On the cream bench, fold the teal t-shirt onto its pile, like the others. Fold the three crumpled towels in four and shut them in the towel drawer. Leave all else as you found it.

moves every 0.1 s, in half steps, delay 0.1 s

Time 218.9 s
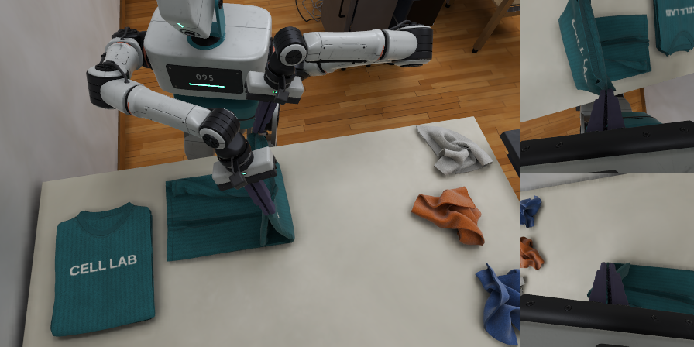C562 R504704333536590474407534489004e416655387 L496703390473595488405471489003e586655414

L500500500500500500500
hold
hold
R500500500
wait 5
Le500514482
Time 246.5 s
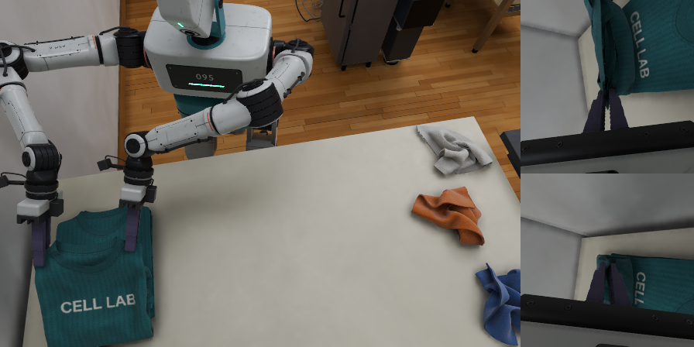C562 R361725306485564425489574566009e335672422 L415725316482564425490574566009e499659374

Le518562468
Le515562473
Le512564477
Le507564482
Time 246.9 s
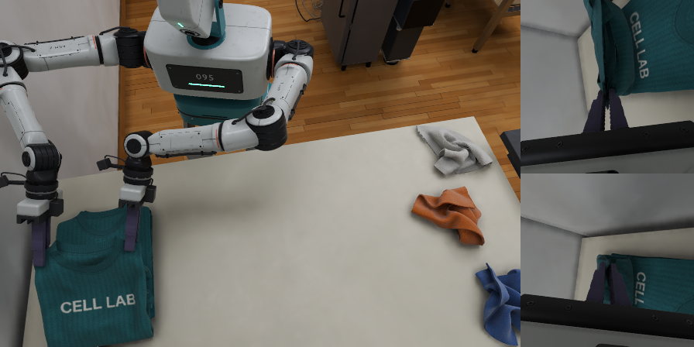C562 R361725306485564425489574566009e335672422 L415725315482564426490574566009e503673368

R499504504 L501504504e502546489
R498508511 L500508508e499522496
R497514517502500500500 L497514517500500500500
R496518521 L497520523
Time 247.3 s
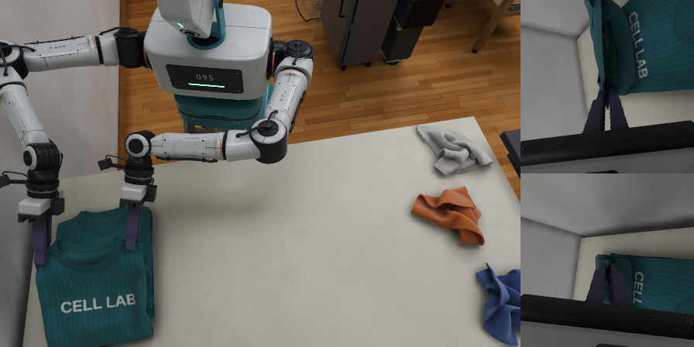C562 R361727309485565425489574567009e334673424 L415727318482564425489574566009e503680366

R497522525e486524519 L495522526502500500500
R495524527502500500500 L493524528
R494526530 L494526530502500500500
R496526529502498500500 L496526529502498498500
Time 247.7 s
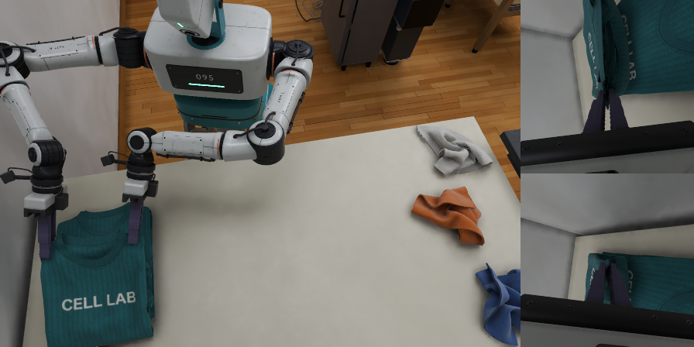C562 R360732314485566426489573567009e331677428 L414732323482565426489573567009e501682366

R496528529 L496526529
R493528528502500500500 L496526529502500500500
R493526528504500499500 L495526527
R495526527 L495526527504500499500
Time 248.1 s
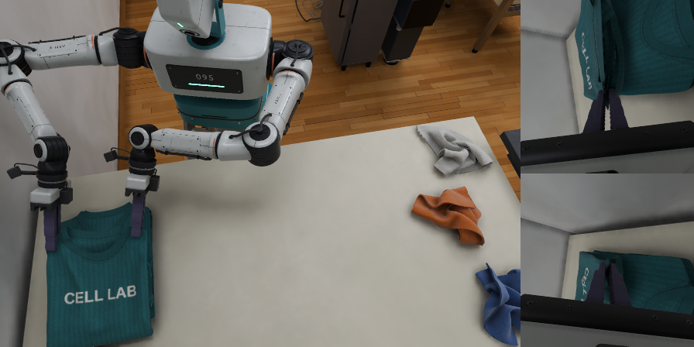C562 R359739321486567427488572568009e329681433 L413738330483566427489573568009e499685367

R496528529 L496526529
R496528529502500500500 L496528529
R495526527502498498500 L496528529502498498500
R495526527502498498500 L495526527
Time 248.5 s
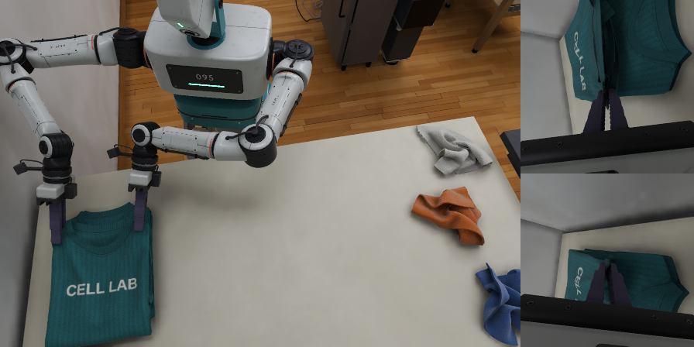C562 R358744327487568427488572569009e328684439 L412744336484567428489572569009e496687368

R493526528502498498500 L493526528502498500500
R495526527 L495526527502498500500
R495526526502500500500 L497526527502498498500
R497526523502498500500 L497524525
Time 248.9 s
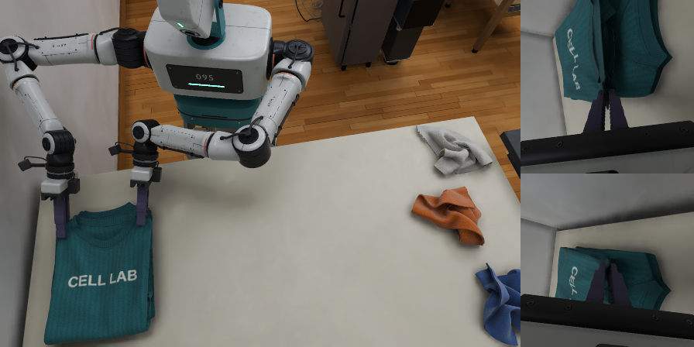C562 R357750333488568428488571569009e326688444 L411750342486568428489571569009e492690369

R498520519502498498500 L496520519
R497514517 L497516515502500500500
R498510511502500500500 L498510511
hold
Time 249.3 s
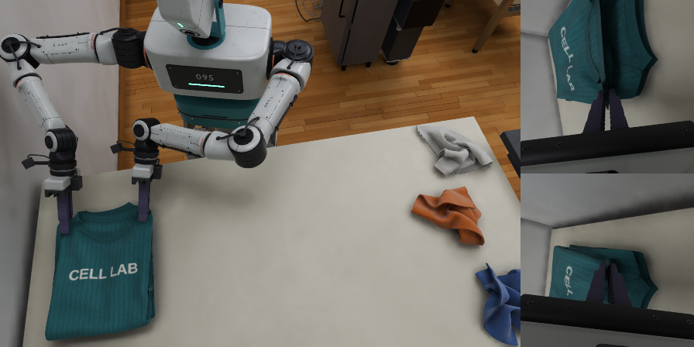C562 R356753336490569428488571570009e326689448 L411753345486568428488571570009e490692370

hold
hold
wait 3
Le502522500
Le504536499
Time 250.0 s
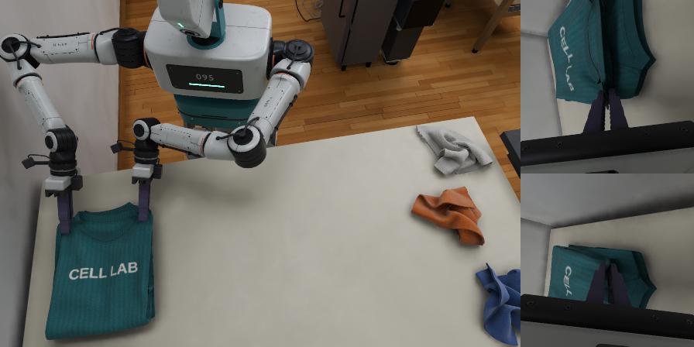C562 R356753336489569428488571570009e326689448 L410753346486568428489571570009e490694370

Le506532499
R499500504 L500498502
R498498509 L499496506
R496496511 L497496513
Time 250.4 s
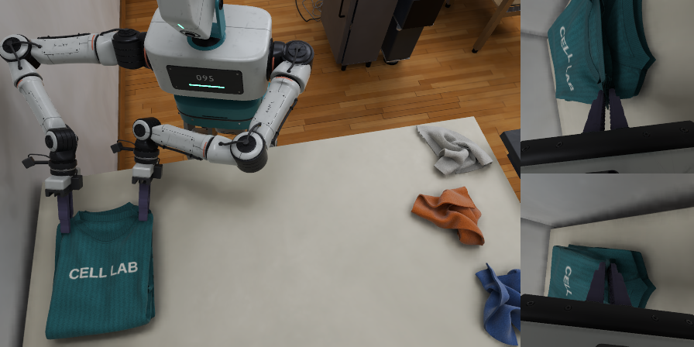C562 R356753338489569429488570570009e326690449 L411753346486568428488571570009e491698370

R497496515 L495496517
R495498517 L495498517
R495500515 L495500517
R497504515 L497504517
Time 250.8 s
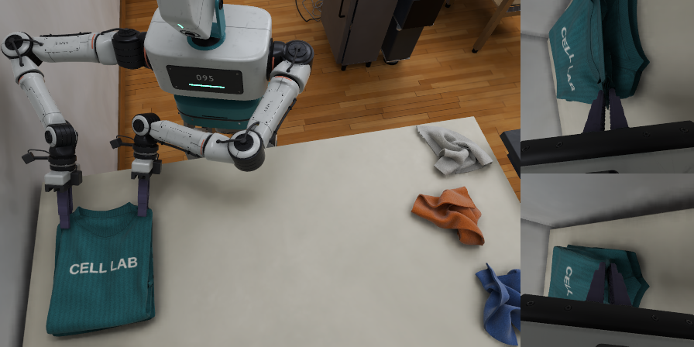C562 R355753341489569429488570570009e326692453 L410752350486568428488571570009e489698371

R497506515 L497508515
R497508513 L497508513
R498508509 L498508509
R499506504 L499506504
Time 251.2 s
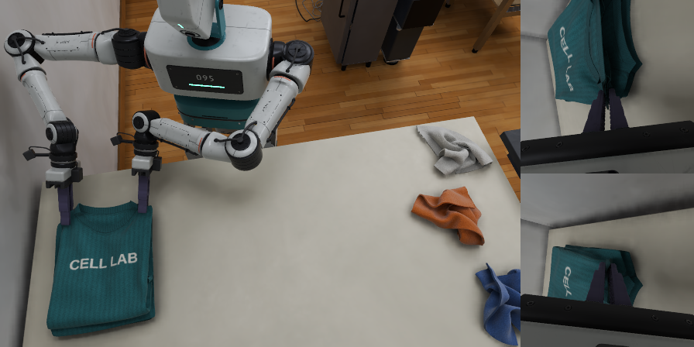C562 R355754343490569428488571570009e326693456 L409754352486568428488571569009e487699372

hold
hold
L500500500502500500510
R500502500502500500510
R500502498502500500509 L500500498
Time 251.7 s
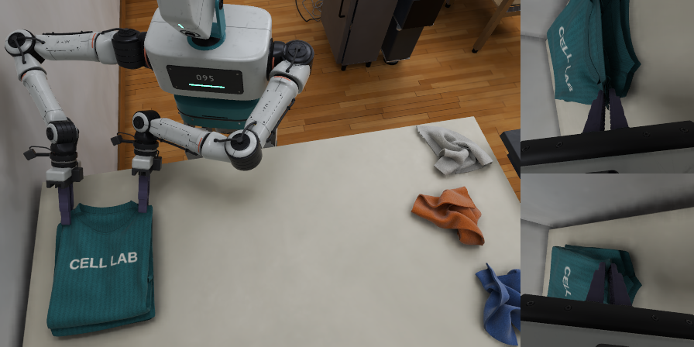C562 R355754343490569428488571570009e326693456 L409754352486568428488571570009e487699372

R499500496500500500519 L499500496500500500519
hold
R500502498 L500504500
hold
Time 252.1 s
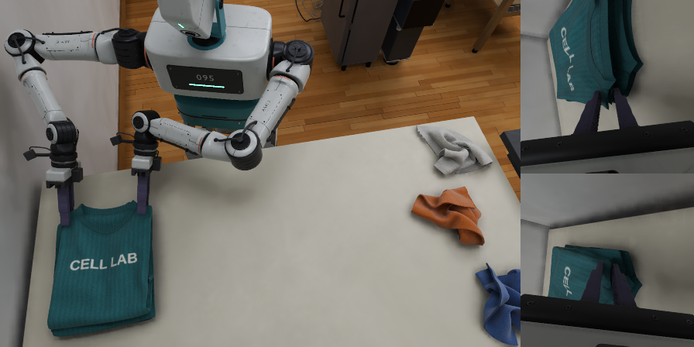C562 R355754343490569428488571569025e326693456 L409753352486568428488571569027e487699372

hold
hold
R498502502502500502500 L500504500502500500500
R497502507506500501500 L499502506506500501500
R497500515511500502500 L497500513511502502500
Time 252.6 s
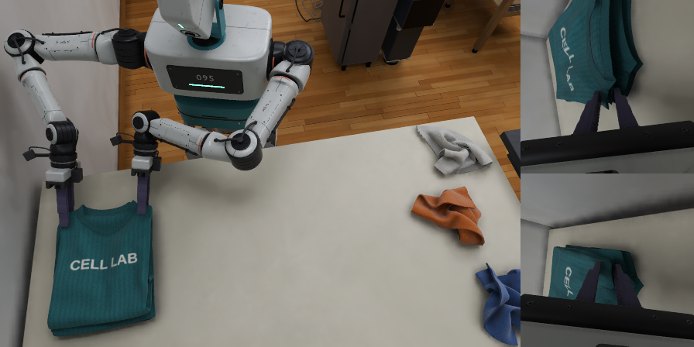C562 R354753343490570429488570571028e326693456 L409753352486569429488570571028e488699372

R495498524517500503500 L496498521515502503500
R495494527521500504500 L495494527520502506500
R496490529521500504500 L494492532520502508500
R496488531521500504500 L494490532522502508500
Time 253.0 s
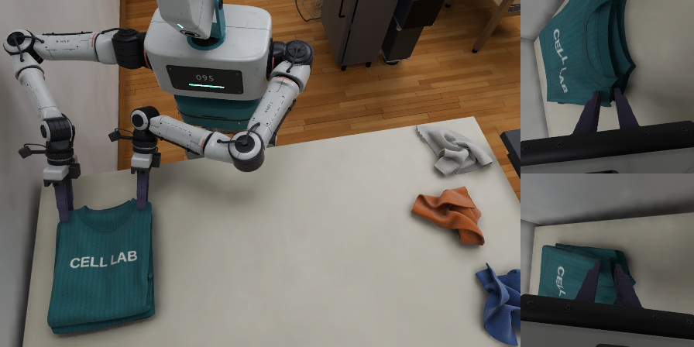C562 R353752349488579440486559580028e326692455 L408752358482578440487559580028e490699370

R495486534521500504500 L496486531522502506500
R496484531521500504500 L496482531518502507500
R499482525519500502500 L497480527516502507500
R500478518515502503500 L502480518515502505500
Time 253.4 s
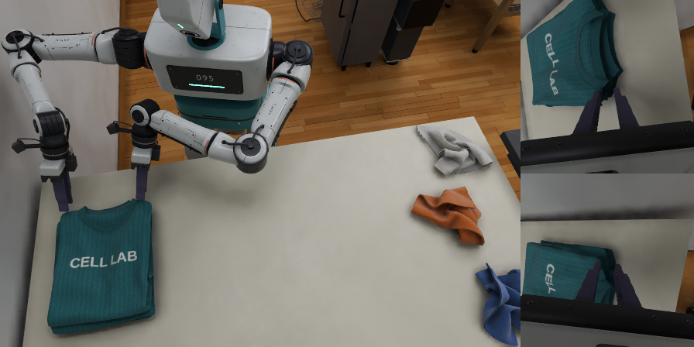C562 R353749356486587453485545588028e326690453 L407748365476584452485546588028e492700369

R502476510511500502500 L504478509511500504500
R505476505506500501500 L505476505
R506474501 L506472501502500500500
R508472498502500502500 L506470499504500499500
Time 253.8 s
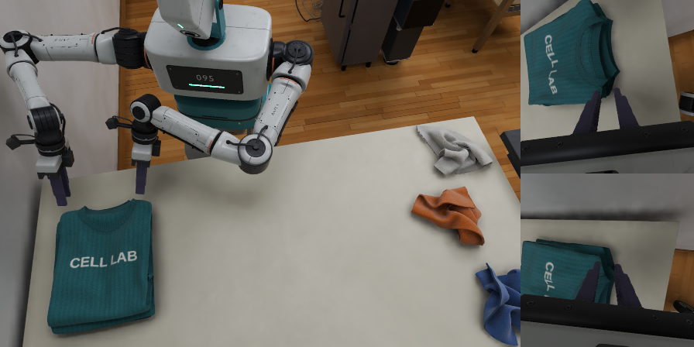C562 R354743357485589457485541590028e326688451 L408743366475586457485541590028e494698368

R508470498504500501500 L507472496
R507468496e503478485 L507470496502500502500
R507470494502500500500 L507470494502500502500
R507472493502500500500 L507472493e511472494
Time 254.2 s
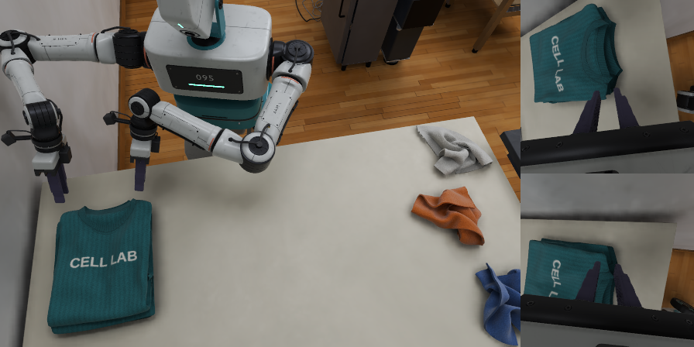C562 R355736357484590459484539591028e326684448 L410736365474587459485539591028e496695368

R506478491502500502500 L507478493502500500500
R507482493 L505482493e508472498
R503490495e502496491 L503490495502500500500e507480496
hold
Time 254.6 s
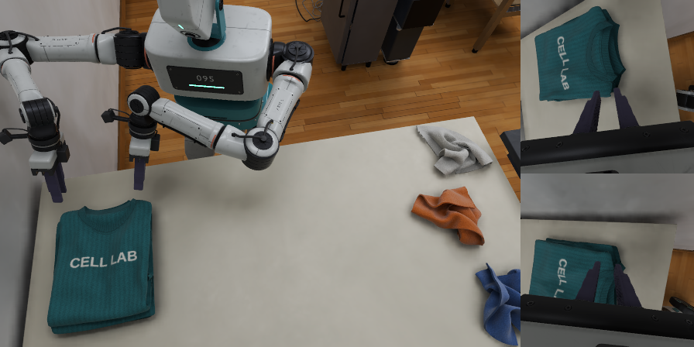C562 R357732355484590460484537591028e327683444 L411732364475588460485538591028e497689367

hold
hold
B500500501
B500500508
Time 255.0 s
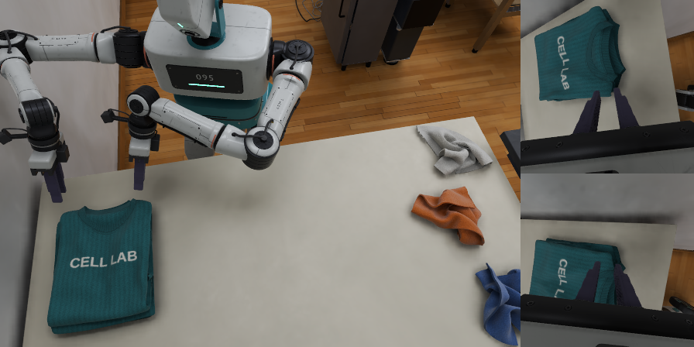C562 R357733355484590460484537591028e327682444 L411732364475588460485537592028e498689367

B500500522
R502500498 L502500498 B500500537
R504500497 B500500550
B500500560
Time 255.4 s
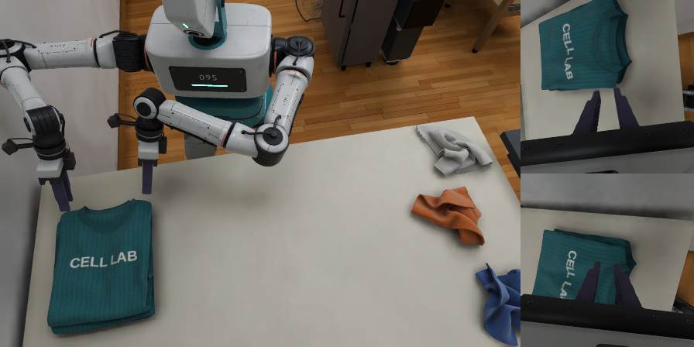C562 R368732344488590459475538589028e329682430 L421732359479588457475537589028e507689371

R502500500 B500500566
L502500500 B500500569
B500500568
B500500564
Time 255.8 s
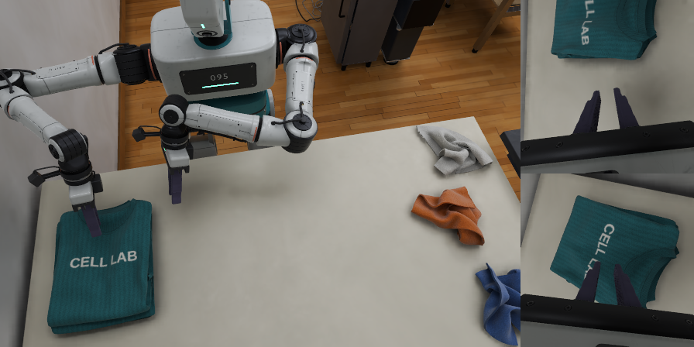C562 R395732326497590457457537582028e339682402 L444732352488588454457537582028e525689382

B500500555
L498500500 B500500544
B500500531
R498500500 L498500500 B500500516
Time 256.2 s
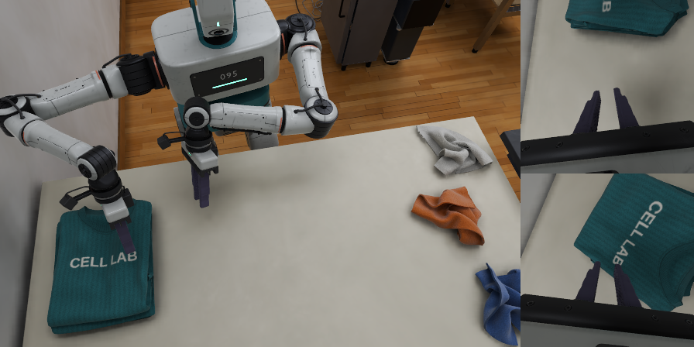C562 R414732318503590457446537575028e348682385 L459732350495588453446537576028e535689391

R496500501 L496500501
hold
hold
L502500500
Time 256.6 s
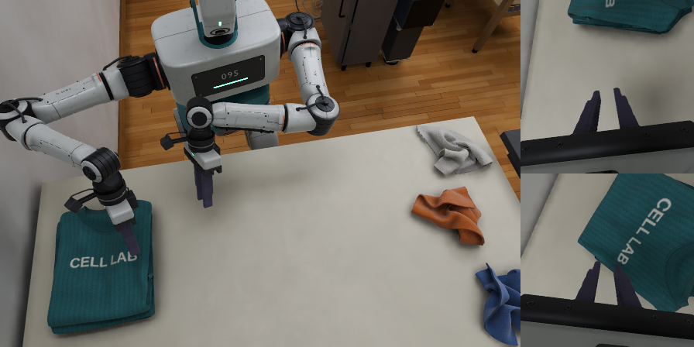C562 R414733318503590457445537575028e348682384 L459732350495588453446537575028e535689391

hold
hold
L502500500
L516498501502494502500
L533494503507488503500
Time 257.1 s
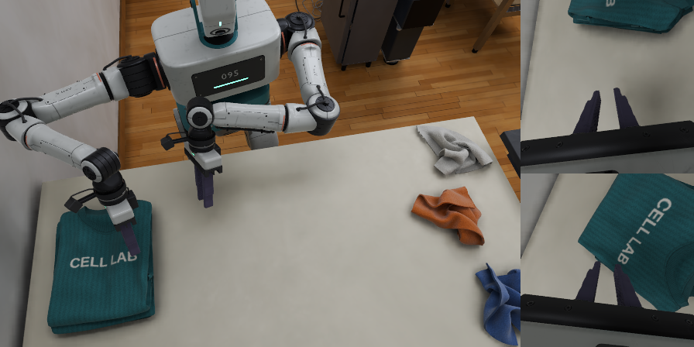C562 R415732318503590457445538575028e348682384 L461732350496588453444537574028e536689392

L552490504511480504500
L566488505513476503500e543484510
L575488509515472505500e554464516
L580486512518470507500e559458521
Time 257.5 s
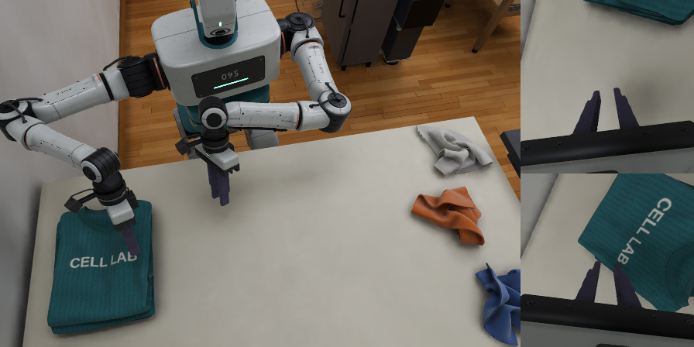C562 R415732318503590457445538575028e348682384 L477729352500593463428526565028e546685394

L580486512518470507500e555472521
L578490515517470505500e551480522
L577490517517468505500e550472527
L577490519517468505500e551468530
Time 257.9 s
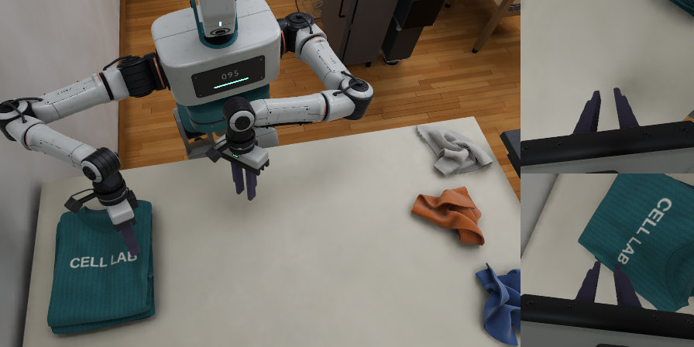C562 R415733318503590457445538575028e348682384 L492727355503597474415516551028e558679399

L576492521517470505500e550472533
L574492522517470505500
L572494524517470505500e545494532
L571496526518468507500e546484538
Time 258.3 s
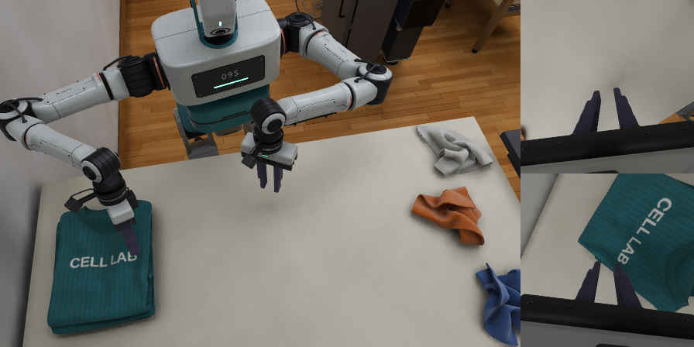C562 R415733318503590457445538575028e348682384 L511726360503599489404506528028e569675406

L571496528518468507500e544488538
L569496529515470505500e542500536
L567500529509470504500
L567500529503468504500
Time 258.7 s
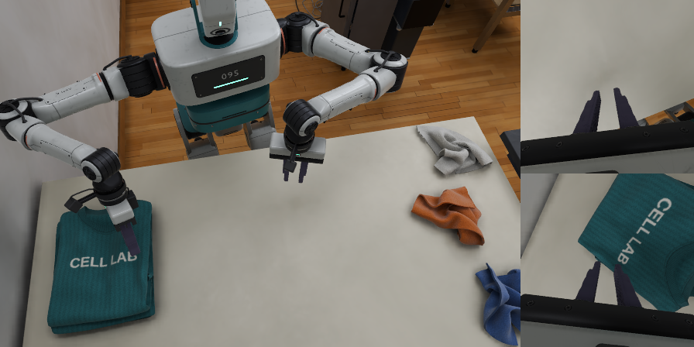C562 R415733318503590457445538575028e348682384 L524725366500600498400500508028e580675416

L568500531499466504500
L568502533496466503500
L566504536495466503500
L565504538495464503500
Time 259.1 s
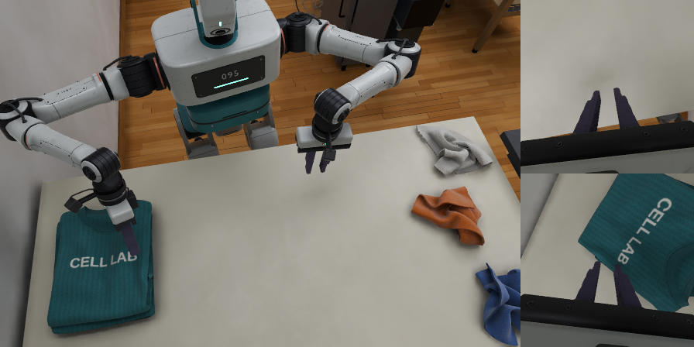C562 R415733318503590457445538575028e348682384 L539725373497600494402496481028e591677430

L565506540495464503500
L566506542495466503500
L564506544496466503500
L562506547496466503500
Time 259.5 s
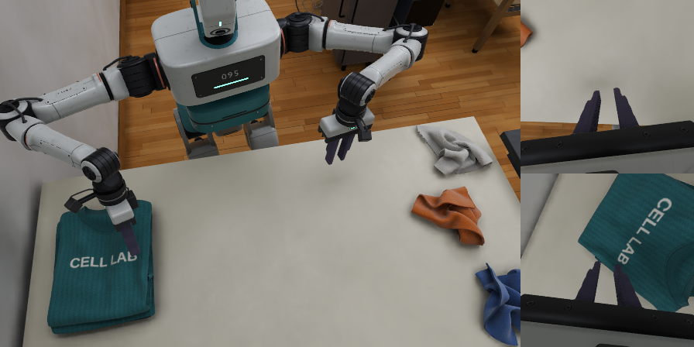C562 R415732318503590457445538575028e348682384 L554727383496599489411492456028e599681448

L561508547495466503500
L561510549495466503500
L561510551496466503500
L559510551496466503500
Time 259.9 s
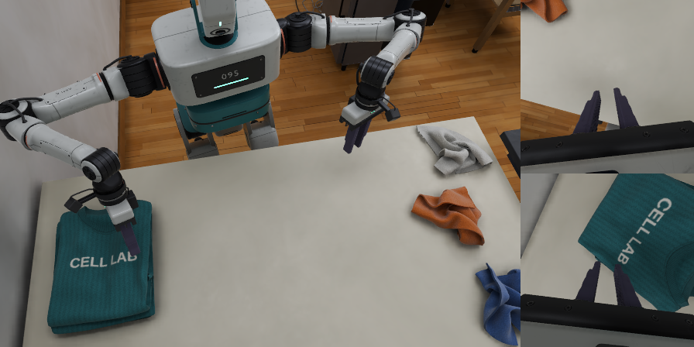C562 R415732318503590457445538575028e348682384 L567729393497599484426487434028e603685468

L557510552494466501500
L556512554494466501500
L556514554496466503500
L555514552496466503500
